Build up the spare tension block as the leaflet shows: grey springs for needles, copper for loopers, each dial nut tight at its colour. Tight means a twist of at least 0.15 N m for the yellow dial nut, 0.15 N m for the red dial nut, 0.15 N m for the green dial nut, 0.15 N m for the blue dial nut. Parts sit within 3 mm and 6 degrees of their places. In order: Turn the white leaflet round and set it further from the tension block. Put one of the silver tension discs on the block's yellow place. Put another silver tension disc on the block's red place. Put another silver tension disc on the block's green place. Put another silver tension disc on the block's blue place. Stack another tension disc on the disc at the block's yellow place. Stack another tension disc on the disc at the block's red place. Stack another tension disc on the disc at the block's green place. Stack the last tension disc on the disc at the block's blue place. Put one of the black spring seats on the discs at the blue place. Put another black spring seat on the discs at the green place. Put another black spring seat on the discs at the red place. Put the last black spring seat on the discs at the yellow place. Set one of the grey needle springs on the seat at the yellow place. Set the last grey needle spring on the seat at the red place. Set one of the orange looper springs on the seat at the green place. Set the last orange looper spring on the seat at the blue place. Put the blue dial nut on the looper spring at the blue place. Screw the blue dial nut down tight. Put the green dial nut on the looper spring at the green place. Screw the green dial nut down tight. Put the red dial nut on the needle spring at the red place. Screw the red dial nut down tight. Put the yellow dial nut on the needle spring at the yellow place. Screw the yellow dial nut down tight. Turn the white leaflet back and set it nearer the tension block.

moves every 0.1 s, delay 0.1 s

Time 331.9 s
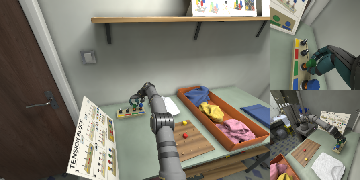C534 R501646420500600500413500549027t513519605i520559605m505559606e530593332

R500500500500497500500t500503500i500495500
R500500500500497500500i500499500m500497499
R500500500500500500500t501509498i499497499m500495498
R500500500500514500500t501515496i499494498m500492497
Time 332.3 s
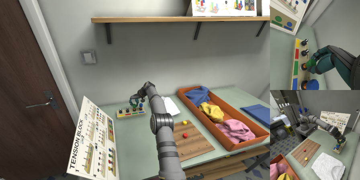C534 R501646420500600500411500546023t513521605i520556606m506556606e530595332

R500500500500529500500t501519494i499492498m499491496
R500499499500543500500i499493498e482450474
R500500499500552500500
R501500500500557500500t502517495
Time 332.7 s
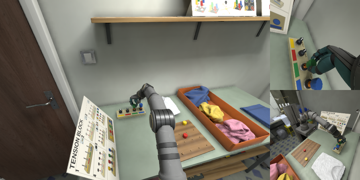C534 R501646420500600500430501572020t512522605i520555605m505556605e528585328

R501500500500558500500t503517495
R501500500501558500500
R501500500501558500500
R501499500501558500500
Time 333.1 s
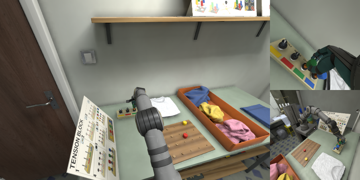C534 R501646420500600499488501599020t512523604i520556605m505556605e514577320

R500499500501559499500
R500498500501558499500
R500498501501556498500
R500498501501552498500
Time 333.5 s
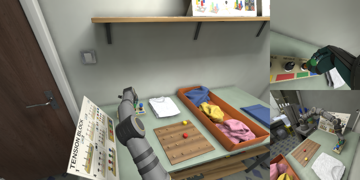C534 R502646420499600499551501586020t513523604i521556605m505556605e498586318

R500499500501538498500
R500499499500522499500
hold
Rt502515495m500492497
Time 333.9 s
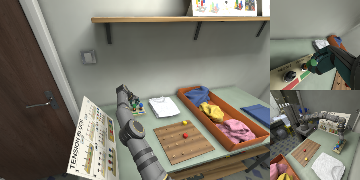C534 R501646420500600500581500559020t512523604i520555605m505556605e499600325

Rt502512497i499495499m501494498
hold
Rt501507498i499497499m500496499
R500499500500499500500t500501500i500499500m499499500
R500499500500492500500t500499500i500501500m499500500
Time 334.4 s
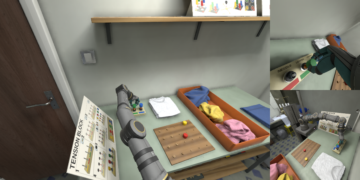C534 R501646420500600500581500558022t513522604i520556605m505557606e500601326

R501499500500477500500t500499500i500501500m500501500
R501499499500463500500t500498500i500502500m500502500
R501500499500450500500t500498500i500503500m500502500e496452474
R501501499500441500500t500498500i500502500m500502500
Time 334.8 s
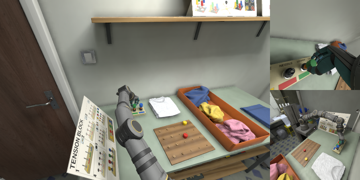C534 R501646420500600499563501578026t512520605i521558605m505559606e496594321

R501502499500434500500
R501501499501431500500m500501499
R501498500501430500500
R500495501502430501500
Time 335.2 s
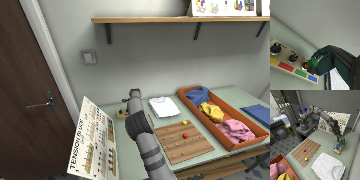C534 R501648419501600498495502600029t512518605i521560605m505560605e506579318

R500493502502431502500m501500500
R501494503501434503500
R503496502501444503500
R504498501500463502500
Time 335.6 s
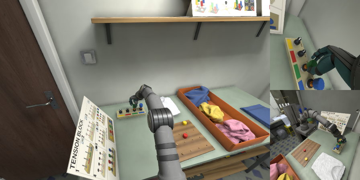C534 R500646420502600500427501568029t513518605i521560605m506560605e525582326

Rt500501500
hold
hold
hold
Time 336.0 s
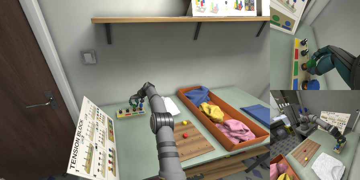C534 R501646420500600500413500549029t513518605i521560605m506560605e530593331

R501499500500499500500t500503500i499498500m500498500
R501499500500498500500t500506500i499494500m500495500
R501500499500497500500m500495500
R500500499500497500500t500501500i500494500m500495500
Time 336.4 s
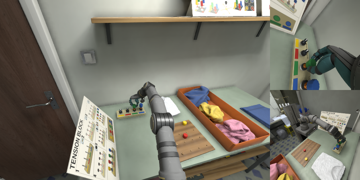C534 R501646420500600500412500548024t513521605i520557606m506557605e530593332

R500500500500497500500t500504499i500497499m500499499
R500500500500500500500t501511497i499495498m500496498
R500500500500513500500t501517495i499493497m499494497
R500499500500529500500t501518495i499492498m499493498
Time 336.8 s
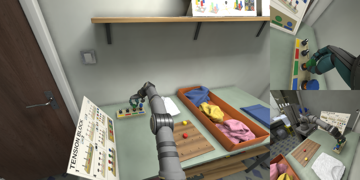C534 R501646420500600500412500547021t513522605i520556605m506556605e530595332

R500499500500543500500i499492498e482451474
R500500499500552500500
R501500499500557500500t502517495
R501500500500559500500t503517495
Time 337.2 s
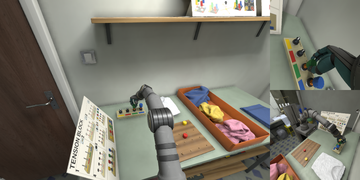C534 R501646420501600499442501582020t512522605i520555605m505556605e525582326

R501500500501558500500
R501500500501558500500
R501499500501558500500
R500499500501559499500
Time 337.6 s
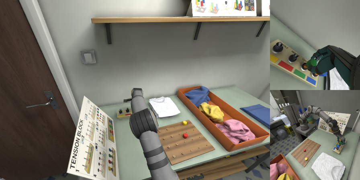C534 R501646420499600499504501600020t513523604i520556605m505556605e509578319

R500499500501558499500
R500498500501556498500
R500498501501552498500
R500499500501538498500
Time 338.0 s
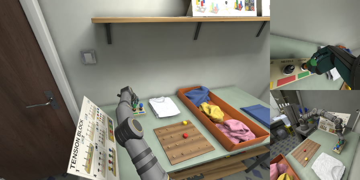C534 R502646420499600499563501577020t513523604i521556605m505556605e496590319

R500499499501522499500
hold
hold
hold
